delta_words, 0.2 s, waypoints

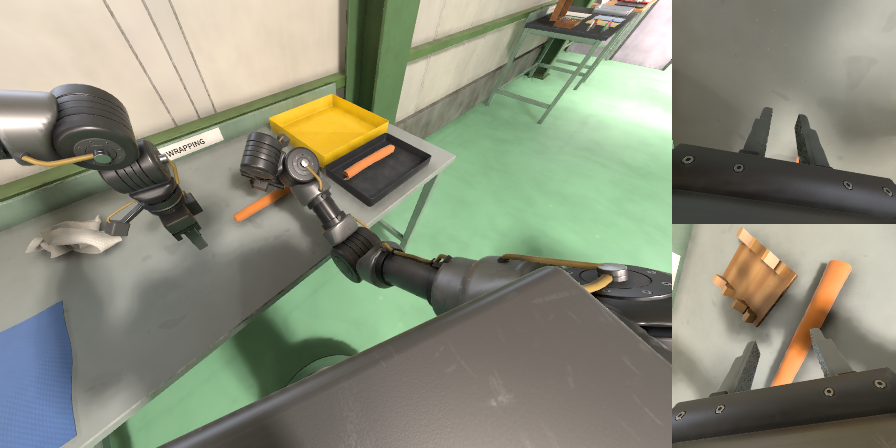R -201 443 506, -24 80 54, 93 35 -11, 62. L -326 437 299, 0 100 0, -67 0 75, 29. Base. Head -22 52. Camera 523, 0 79 62, 100 0 0

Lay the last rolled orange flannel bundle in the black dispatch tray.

R right 6 up 3 near 8 tipnear 6 cw 7 tipleft 1 L right 1 tipnear 1 B500500500
